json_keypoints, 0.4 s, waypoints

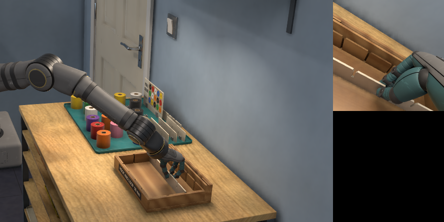R 574 -320 43, 7 25 -97, 99 -14 4, 1, tips 12 29 105, 17 42 105, 3 45 105. Base. Camera -69 -1665 803, 39 85 -35, 92 -39 7
{"arm": {"points": [565.4, -349.6, 159.3, 563.4, -318.5, 43.0, 584.5, -321.5, 43.8], "thumb": [12.4, 29.2, 104.7], "index": [17.4, 41.6, 105.2], "middle": [3.3, 44.7, 105.2]}, "base": [0.0, 0.0, 0.000]}

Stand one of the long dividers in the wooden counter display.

{"arm": {"points": [565.3, -348.7, 160.0, 558.4, -317.9, 43.2, 589.7, -322.4, 44.4], "thumb": [12.2, 24.4, 104.8], "index": [17.4, 51.1, 105.9], "middle": [3.3, 50.9, 104.9]}, "base": [0.1, -0.1, -0.001]}
